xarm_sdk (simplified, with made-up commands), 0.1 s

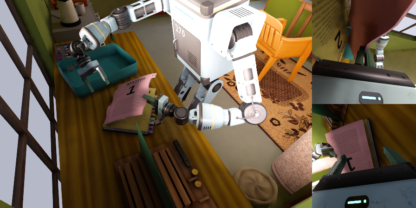R 586 -9 153, -21 64 -74, 65 -48 -59, 110. L 397 145 133, 50 -87 1, 0 1 100, 5. Base. Camera 664 774 813, -32 -61 -73, -90 44 2
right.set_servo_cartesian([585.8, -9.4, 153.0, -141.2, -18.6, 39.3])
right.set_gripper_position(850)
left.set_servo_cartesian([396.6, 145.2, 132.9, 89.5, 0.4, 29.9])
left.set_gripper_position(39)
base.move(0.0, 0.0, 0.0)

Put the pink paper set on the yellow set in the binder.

left.set_servo_cartesian([396.6, 145.2, 130.9, 89.4, 0.4, 29.9])
left.set_gripper_position(0)
